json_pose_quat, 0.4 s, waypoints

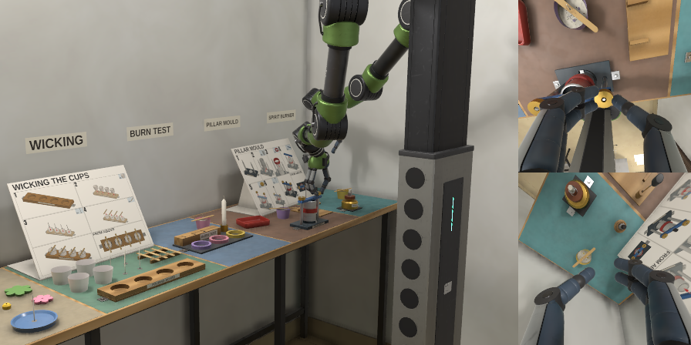R 629 -431 1031, 0 0 -100, 65 76 0, 27, tips 0 -23 146, 12 22 146, -12 22 147. L 436 -123 925, 0 2 -100, -19 -98 -2, 18, tips 0 19 145, 12 -16 146, -12 -16 146. Base. Camera -985 1656 1426, 69 -70 -19, -72 -70 0
{"right": {"position": [0.629, -0.431, 1.031], "rotation": [0.001, -0.349, -0.937, 0.000], "gripper": 0.027, "thumb": [0.000, -0.023, 0.146], "index": [0.012, 0.022, 0.146], "middle": [-0.012, 0.022, 0.147]}, "left": {"position": [0.436, -0.123, 0.925], "rotation": [0.008, -0.995, 0.097, -0.001], "gripper": 0.018, "thumb": [0.000, 0.019, 0.145], "index": [0.012, -0.016, 0.146], "middle": [-0.012, -0.016, 0.146]}, "base": [0.000, 0.000, 0.000]}

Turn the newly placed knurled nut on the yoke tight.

{"right": {"position": [0.629, -0.430, 1.031], "middle": [-0.012, 0.021, 0.147]}, "left": {"position": [0.436, -0.123, 0.926], "rotation": [0.001, -0.783, 0.622, 0.001], "gripper": 0.003, "thumb": [0.000, 0.008, 0.142], "index": [0.012, -0.011, 0.144], "middle": [-0.012, -0.009, 0.145]}, "base": [0.000, 0.000, 0.001]}
